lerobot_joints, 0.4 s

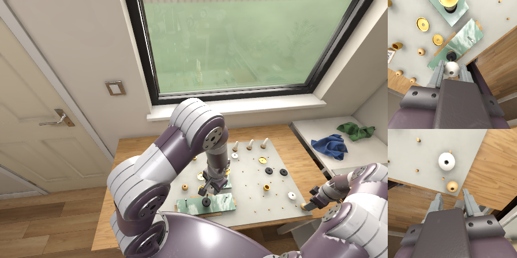R joints 33 59 21 72 0 28 -88, 442 -441 80, 0 1 -100, 81 -58 -1, 51. L joints -31 17 34 113 0 15 1, 315 36 200, -1 1 -100, -51 -86 0, 38. Torso joints 810. Base. Camera 18 23 905, 64 22 -74, 32 -95 0
{"right_j1.pos": 33.5, "right_j2.pos": 59.5, "right_j3.pos": 20.5, "right_j4.pos": 72.0, "right_j5.pos": 0.4, "right_j6.pos": 28.2, "right_j7.pos": -88.4, "right_grip.pos": 54, "left_j1.pos": -31.0, "left_j2.pos": 17.3, "left_j3.pos": 34.3, "left_j4.pos": 113.4, "left_j5.pos": -0.4, "left_j6.pos": 15.4, "left_j7.pos": 1.0, "left_grip.pos": 41, "t1.pos": 810.2, "forward.pos": 0.0, "left.pos": 0.0, "turn_left.pos": 0.0}

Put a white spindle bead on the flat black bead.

{"right_j1.pos": 33.3, "right_j2.pos": 61.2, "right_j3.pos": 20.5, "right_j4.pos": 70.8, "right_j5.pos": 0.4, "right_j6.pos": 27.7, "right_j7.pos": -88.1, "right_grip.pos": 54, "left_j1.pos": -30.9, "left_j2.pos": 16.1, "left_j3.pos": 35.1, "left_j4.pos": 115.1, "left_j5.pos": -0.5, "left_j6.pos": 14.1, "left_j7.pos": 1.0, "left_grip.pos": 30, "t1.pos": 810.1, "forward.pos": -0.1, "left.pos": -0.1, "turn_left.pos": 0.0}
